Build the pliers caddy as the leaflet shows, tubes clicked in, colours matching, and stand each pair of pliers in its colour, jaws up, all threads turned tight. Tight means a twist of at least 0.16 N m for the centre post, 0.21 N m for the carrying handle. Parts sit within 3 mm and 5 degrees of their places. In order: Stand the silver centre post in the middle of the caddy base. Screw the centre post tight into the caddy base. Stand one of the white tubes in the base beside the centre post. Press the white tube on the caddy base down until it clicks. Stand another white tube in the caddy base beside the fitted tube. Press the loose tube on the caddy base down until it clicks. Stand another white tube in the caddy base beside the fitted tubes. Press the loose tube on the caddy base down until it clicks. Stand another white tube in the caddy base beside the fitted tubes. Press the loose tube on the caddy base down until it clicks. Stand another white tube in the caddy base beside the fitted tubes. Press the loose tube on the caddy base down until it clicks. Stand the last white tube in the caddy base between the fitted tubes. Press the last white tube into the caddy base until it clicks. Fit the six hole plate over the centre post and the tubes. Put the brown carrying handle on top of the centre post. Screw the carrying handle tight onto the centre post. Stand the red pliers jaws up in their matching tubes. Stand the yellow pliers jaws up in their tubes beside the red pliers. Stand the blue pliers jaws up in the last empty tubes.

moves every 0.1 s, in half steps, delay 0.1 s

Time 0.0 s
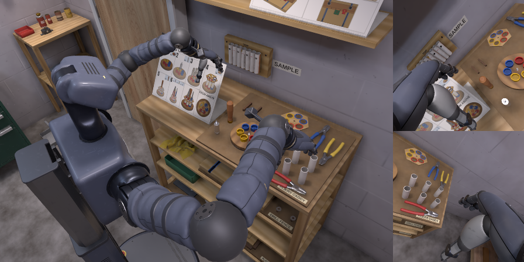C545 R557677388500600500583500556096t515488623i521606624m504606625r487607622l472604602e502616302 L500675502500600500417500444096t515512623i521394624m504394625r487393622l472396602e414663519

hold
B503500495
B511500481
R503500499 B521499463
L509504500 B530499448
R510506498 L512504497 B537498440
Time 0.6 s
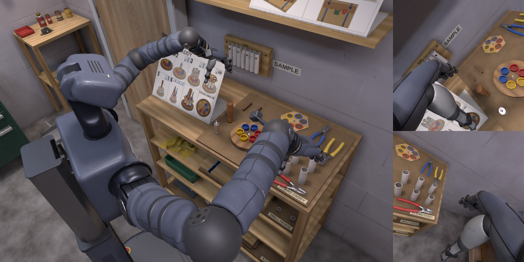C545 R563676378500600500588500548096t515488623i521606624m504606625r487607622l472604602e500616297 L517675496500600500412500452096t515512623i521394624m504394625r487393622l472396602e434663522

B539498436
R501500498 B537498437
B532498445
B525499458
B515499476
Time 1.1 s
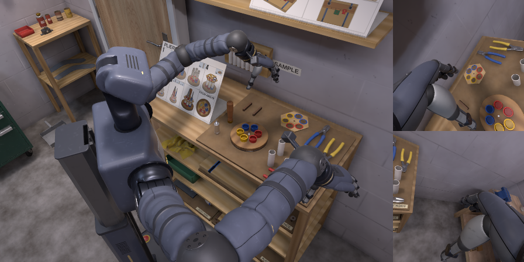C545 R575677351500600500596500528096t515488623i521606624m504606625r487607622l472604602e495616288 L557675477500600500404500472096t515512623i521394624m504394625r487393622l472396602e480663522

R496498503 L494498504
R495496506
hold
hold
hold
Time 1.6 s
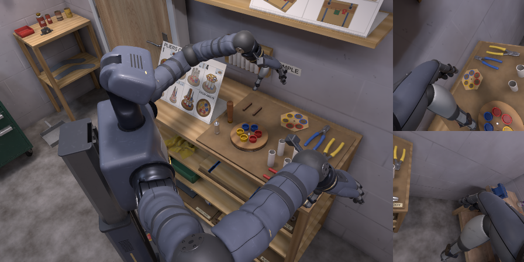C545 R575676352500600500596500527096t515488623i521606624m504606625r487607622l472604602e496616288 L557675478500600500404500473096t515512623i521394624m504394625r487393622l472396602e482663522

L504502500
hold
hold
hold
hold
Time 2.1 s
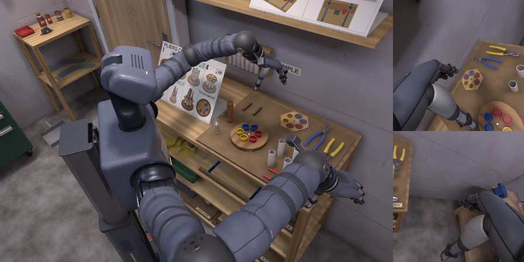C545 R575676352500600500596500527096t515488623i521606624m504606625r487607622l472604602e496616288 L557675478500600500404500473096t515512623i521394624m504394625r487393622l472396602e482663522

hold
Li501500500r500505501
Lm501500500r500528499l501515506
Li502500500m502500500r501560478l505546502
Lr502558452l507563477
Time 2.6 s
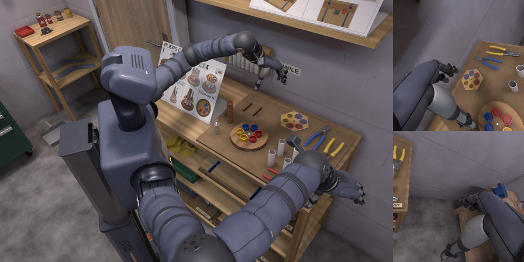C545 R575677352500600500596500527096t515488623i521606624m504606625r487607622l472604602e496616288 L557675478500600500404500473096t515512623i522395624m505394625r486427619l473416609e482663522

Lr504533448l506546454
Ll503517460
Ll501500479
Lr500499497
L492506503500496500500t500494501i501510501m500507500l501500497
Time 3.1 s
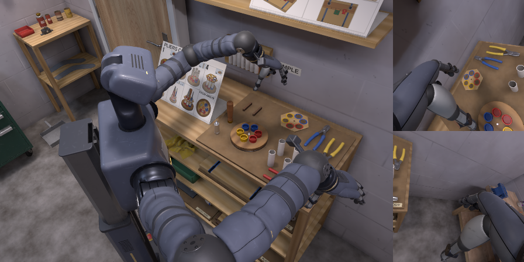C545 R575677352500600500596500527096t515488623i521606624m504606625r487607622l472604602e496616288 L557675478500600500404500473096t515512623i523394624m506394625r490460567l479461561e482663522

L475518506500484500500t500488501i501515501m500512500
L456532510500474500500t500487501i500513500m500512500l500500499
L444540511500468500500t500487500i500511500m500512500
L439544513500464500500t500488500i500512500m500512500e466500521
L439546513500462500500t500487500i500513500m500512500e463484522
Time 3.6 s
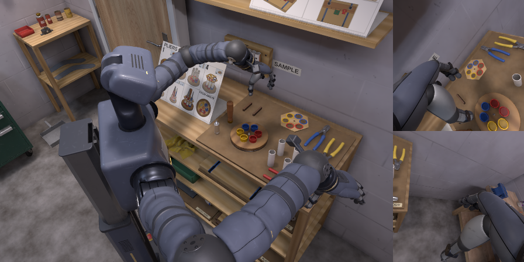C545 R575677352500600500596500527096t515488623i521606624m504606625r487607622l472604602e496616288 L546684480500600500413500451065t515494624i524415625m506412625r490460566l479461560e476666526

L439544513500462500500t500488500i500512500m500512500e463474518
L439546513499462502500t500489500i500505500m500512500e466474517
L438546515499462502500t500497500i500504500m500505500e470476512
L439544513499462502500t500498500m500504500e476478509
L439544513500462500500i500501500e480480506
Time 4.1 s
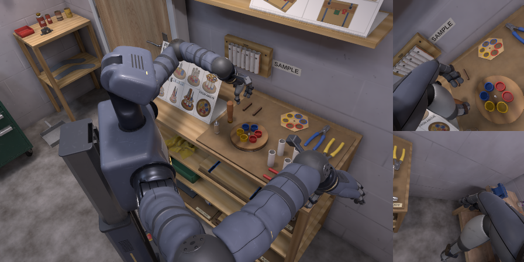C545 R575677352500600500596500527096t515488623i521606624m504606625r487607622l472604602e496616288 L529697484500600500436500423040t515482624i524427625m506426625r490460566l479461560e467659530

L439546513500462500500t501487498i499506499m500507498r500500499l500500498e479482508
L439546513499462502500t500499500i500501500m500501500r500501500l501500500e482482505
L439546513499462502500t499500500i500499500e485484504
L439546513502464501500t499504501r500500501l500500501e487486505
L443546513502466501500e489486504
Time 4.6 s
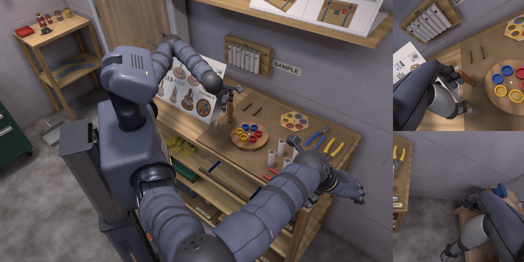C545 R575677352500600500596500527096t515488623i521606624m504606625r487607622l472604602e496616288 L512709488501600500466501406035t515478624i524428625m506428625r490460566l479461560e462655532

L451548510499470502500e492488503
L465548508499478502500e501496498
L480546504500486500500e504508502
L490542502
L496532500499498502500
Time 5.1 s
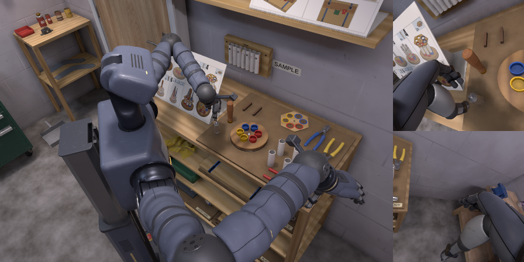C545 R575677352500600500596500527096t515488623i521606624m504606625r487607622l472604602e496616288 L504722490501600500484500401036t515479625i524428625m506428625r490460566l478461560e461656532

L497516501
hold
hold
hold
L503516499501500498500
L504532497501498498500
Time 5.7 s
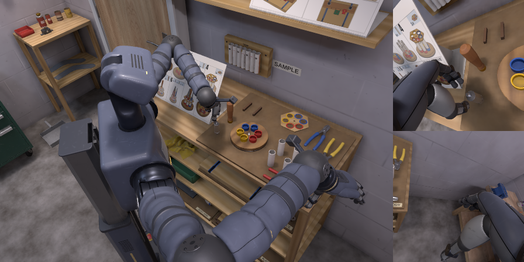C545 R575677352500600500596500527096t515488623i521606624m504606625r487607622l472604602e496616288 L504724490500600500484500401036t515479625i524428625m506428625r490460566l478461560e462658532

L502540496
L501542498t500494500i500504500m500504500
L502538501m500505500
L500532500t500494500i500504500m500505500
L498520499t500495500i500504500m500505500e509502495
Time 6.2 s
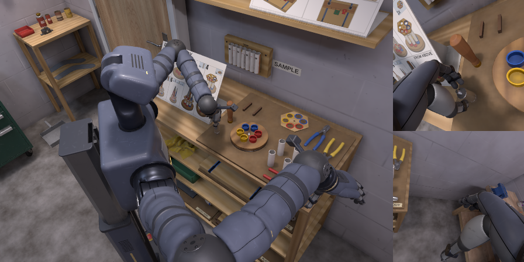C545 R575677352500600500596500527096t515488623i521606624m504606625r487607622l472604602e496616288 L504735490500600500485500401027t515474625i524431625m506432625r490460566l478461560e465663531

L500506500t500495500i500504500m501505500e506494496
Lt500495500i500504500m501505500e500498500
Lt500500499i500505500m500501500
Lt500501499i500505500
Lt500493498i500501499m500504498r500500499l501500499
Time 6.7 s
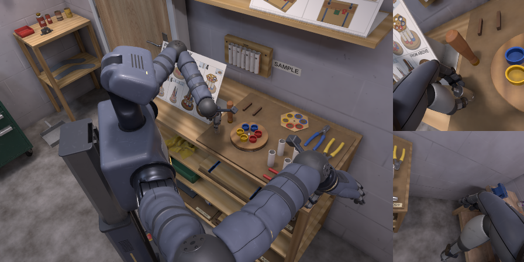C545 R575677352500600500596500527096t515488623i521606624m504606625r487607622l472604602e496616288 L504736490500600500485500401020t515472625i524436626m506436626r490460566l478461560e465662531

Lt501485497i499502499m500506498r500500497l501500498
Lt501487497i499501499l501500497
L500496500t501487497i499505499m499507498r500500497
L500478500r500500497l501500497
L500458500m500507497r500500497
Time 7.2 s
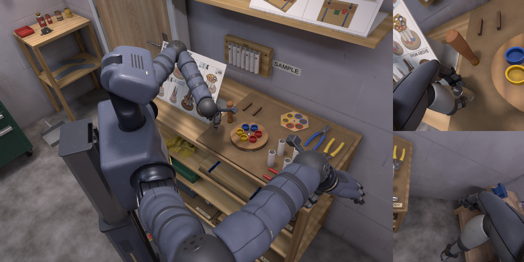C545 R575677352500600500596500527096t515488623i521606624m504606625r487607622l472604602e496616288 L504736490500600500485500401018t515469624i524436625m506436626r490460563l479461557e465662531

L508444497r500500497l501500498
L519438493m500507497r500500497l500500498
L544446487500496500500t502486496i499506498m500508497l500500498e533456480
L567458480500494500500t502484495i499507497m499509496r500499497l500499498e555446468
L584470475500494500500e567448456
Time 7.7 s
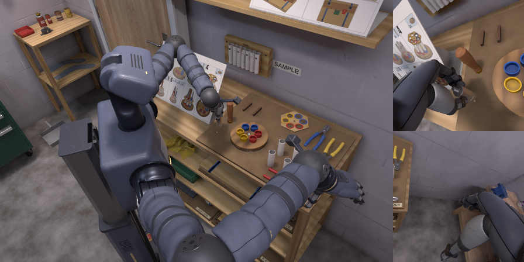C545 R575676352500600500596500527096t515488623i521606624m504606625r487607622l472604602e496616288 L511721488501600500487500401017t515469625i524436625m506437626r490460559l479461553e470652528

L592478473500494500500i499507498l500499499e570458449
L594484473500494500500r499499499l500499499e568472448
L586490476500494500500
L570508482
L553528485501498498500t501484495r500498499l500499499
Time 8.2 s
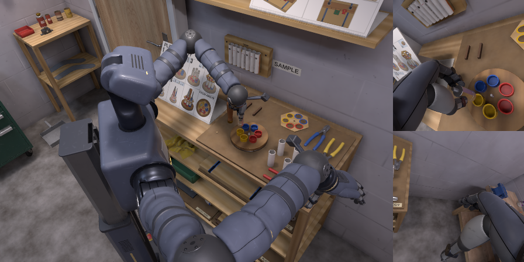C545 R575677352500600500596500527096t515488623i521606624m504606625r487607622l472604602e495616288 L535717481500600500492500400017t515469624i524436625m506437625r490459557l478459552e487646515

L530538492501498498500
L511536496
L500522500
hold
hold
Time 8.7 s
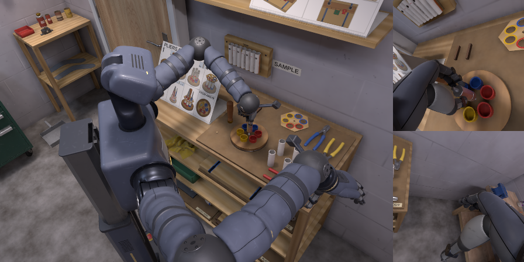C545 R575677352500600500596500527096t515488623i521606624m504606625r487607622l472604602e496616288 L540725479500600501493501400017t515469624i524436625m506437625r490457556l478458551e491651512

L500498500
hold
hold
L499504497
L499510497
L499514497
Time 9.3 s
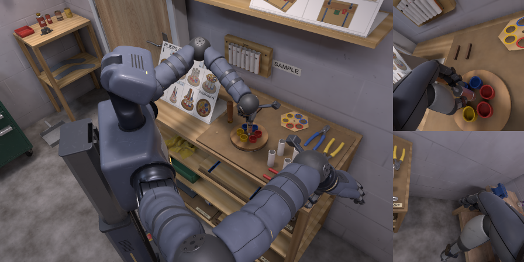C545 R575677352500600500596500527096t515488623i521606624m504606625r487607622l472604602e496616288 L540726479500600500493500400017t515469624i524436625m506437625r490457556l478458551e492651512

L501514498
L500516500
L500514500500504500500
L500508500500526500500e489490510
L500502500500554500500e475484521
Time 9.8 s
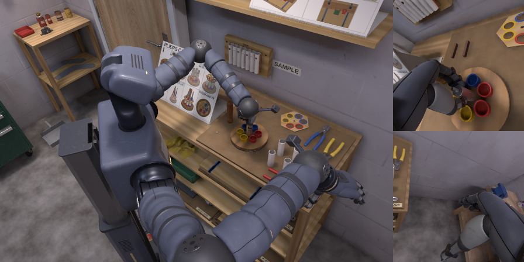C545 R575677352500600500596500527096t515488623i521606624m504606625r487607622l472604602e496616288 L540729478500600501485501401017t515469624i524436625m505437625r490457556l478458551e491652512

L500502500500582500500
L502502501500600500500e434486551
L502502501500606500500
L500502500500608500500e413496554
L501502498500606500500e409514552
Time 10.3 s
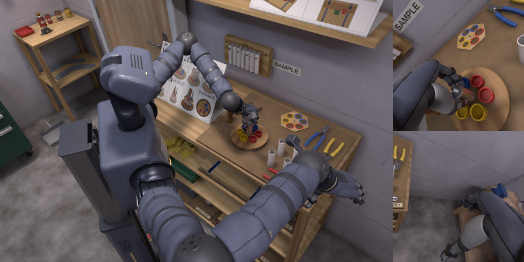C545 R575676352500600500596500527096t515488623i521606624m504606625r487607622l472604602e496616288 L540729479500600501414500448017t514469624i524437625m505437625r490457556l478458551e474649525

L501502498500604500500
L500502500500592500500
L501502498500580500500
L501504498499572502500
L501502498497564501500
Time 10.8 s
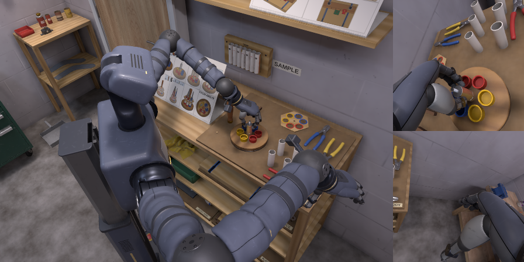C545 R575677352500600500596500527096t515488623i521606624m504606625r487607622l472604602e496616288 L540729479500600501404499527017t514469624i524437625m505438625r490457556l478458551e460649532

L503502499498556499500
L503502499500550500500e501516503
L501502498500550500500e498544508
L501502498499558502500e500562509
L501502498499568502500e512570503
